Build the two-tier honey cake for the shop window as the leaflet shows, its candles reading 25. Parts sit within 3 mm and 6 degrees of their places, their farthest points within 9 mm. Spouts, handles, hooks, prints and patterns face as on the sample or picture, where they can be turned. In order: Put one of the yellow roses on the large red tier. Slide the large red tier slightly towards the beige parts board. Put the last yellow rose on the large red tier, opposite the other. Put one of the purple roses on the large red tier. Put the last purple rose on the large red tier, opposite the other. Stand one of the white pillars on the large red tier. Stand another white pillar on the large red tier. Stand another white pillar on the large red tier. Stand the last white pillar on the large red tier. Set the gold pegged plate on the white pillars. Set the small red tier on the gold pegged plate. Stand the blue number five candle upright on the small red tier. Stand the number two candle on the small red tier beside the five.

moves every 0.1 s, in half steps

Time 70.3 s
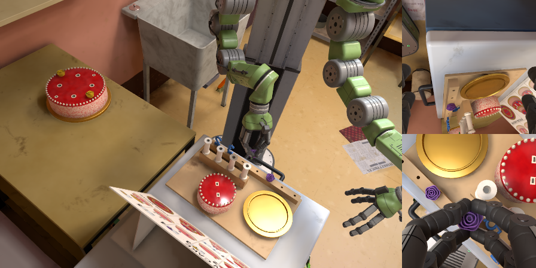C550 R561707412505592462401500486000t519497646i518509647m482508646r482494647e544687503 L640721365442581505457475413126t519574646i518426646m482426646r482574646e654676436

R406442500492520500500e484490499
R392470503492524500500e482508503 Le500500498
R386486505490526500500
R384498509490528502500
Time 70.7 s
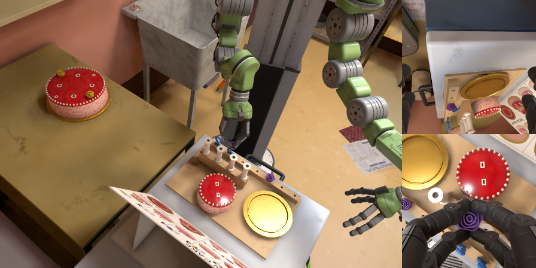C550 R540699412500590456400500502000t519497646i518509647m482508646r482494647e540687504 L640721365442581505457475413126t519574646i518426646m482426646r482574646e654676436

R384502511492528504500
R384504513492528504500
R385504515492528504500
R387504517494528504500
